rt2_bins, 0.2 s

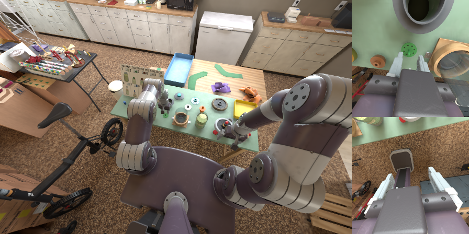R 301 -205 296, 1 0 -100, 0 -100 0, 94. L 520 257 65, 1 0 -100, 0 -100 0, 40. Base. Camera 7 18 937, 48 14 -87, 27 -96 0

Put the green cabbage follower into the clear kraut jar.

0 128 128 128 128 128 128 0 127 131 117 128 128 128 146 128 128 128
